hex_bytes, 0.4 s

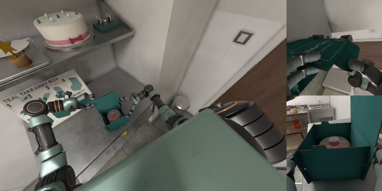R -149 619 333, -83 26 -49, -51 0 86, 126, tips 0 -77 144, 12 76 145, -12 76 145. L -286 478 310, 77 42 48, 46 -89 5, 45, tips 0 32 129, 12 -30 130, -12 -30 130. Base. Camera 725, 0 81 59, 100 0 0

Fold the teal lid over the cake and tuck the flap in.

8008008008008008000B28008008008008008008008008007337BB82E8BF8B1B56A468008008008008008008007EF80B800800800
